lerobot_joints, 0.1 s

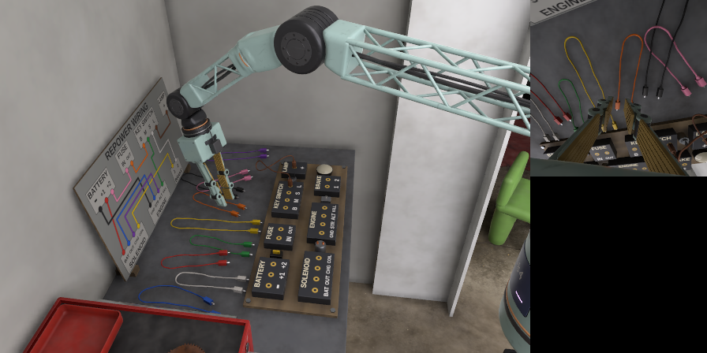R joints 22 79 48 0 69 1, 915 -359 68, -26 11 -96, -39 -92 0, 29. Torso joints 332. Base. Camera 528 738 1027, 17 -77 -61, -98 -18 -6
{"j1.pos": 22.2, "j2.pos": 78.9, "j3.pos": 48.1, "j4.pos": 0.2, "j5.pos": 69.1, "j6.pos": 0.8, "grip.pos": 16, "t1.pos": 331.8, "forward.pos": 0.0, "left.pos": 0.0, "turn_left.pos": 0.0}

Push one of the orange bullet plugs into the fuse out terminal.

{"j1.pos": 22.0, "j2.pos": 78.4, "j3.pos": 51.5, "j4.pos": 0.0, "j5.pos": 66.3, "j6.pos": 0.2, "grip.pos": 16, "t1.pos": 331.8, "forward.pos": 0.0, "left.pos": 0.0, "turn_left.pos": 0.0}
